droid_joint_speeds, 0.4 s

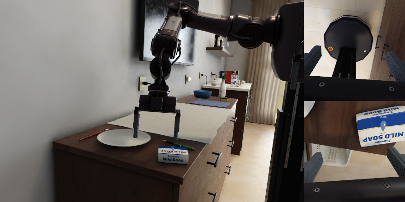R joints -28 107 -1 105 -41 6 94, 446 -448 880, 26 9 -96, -32 95 0, 110. L joints 134 7 -105 121 -59 32 -153, 306 -38 1055, 0 0 -100, 0 -100 0, 110. Torso joints 738. Camera 1005 -196 1083, -89 -43 -16, -44 90 5

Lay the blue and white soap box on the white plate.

[0.23, -0.08, -0.24, 0.30, 0.01, -0.21, -0.08, 0.00, 0.00, 0.00, 0.00, 0.00, 0.00, 0.00, 0.00, 0.00, 0.000]
